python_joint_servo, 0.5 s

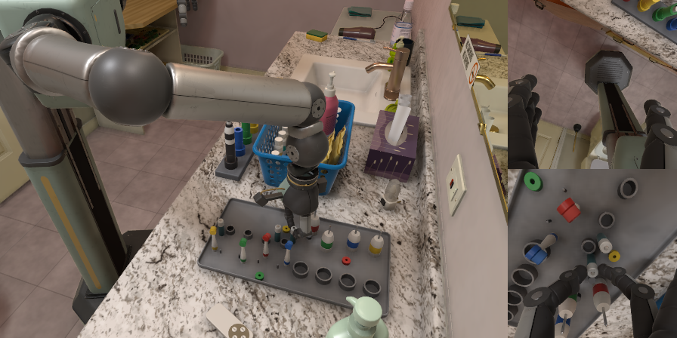R joints 110 51 -128 87 -68 16 17, 555 -393 56, -2 4 -100, -30 95 5, 11, tips 0 -15 145, 23 103 129, 0 14 148, -23 101 131. L joints 159 49 -107 140 -80 56 -91, 301 206 345, 0 0 -100, 0 -100 0, 126, tips 0 76 145, 23 -74 147, 0 -74 147, -23 -74 147. Torso joints 762. Base. Camera 432 -914 670, 5 76 -64, 100 -6 0
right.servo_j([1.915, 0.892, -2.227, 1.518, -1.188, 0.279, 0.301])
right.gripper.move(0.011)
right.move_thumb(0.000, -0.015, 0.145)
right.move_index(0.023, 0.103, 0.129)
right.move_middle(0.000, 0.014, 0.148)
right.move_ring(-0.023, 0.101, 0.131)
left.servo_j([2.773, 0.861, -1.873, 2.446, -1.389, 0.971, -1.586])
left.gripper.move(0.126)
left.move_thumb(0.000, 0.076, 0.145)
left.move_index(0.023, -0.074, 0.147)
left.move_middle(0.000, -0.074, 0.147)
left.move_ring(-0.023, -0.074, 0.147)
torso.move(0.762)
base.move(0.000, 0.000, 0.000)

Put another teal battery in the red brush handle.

right.servo_j([1.973, 0.898, -2.212, 1.530, -1.252, 0.306, 0.290])
right.gripper.move(0.000)
right.move_thumb(0.000, -0.004, 0.140)
right.move_index(0.023, 0.094, 0.136)
right.move_middle(0.000, -0.004, 0.139)
right.move_ring(-0.023, 0.091, 0.138)
left.servo_j([2.774, 0.862, -1.873, 2.447, -1.389, 0.971, -1.585])
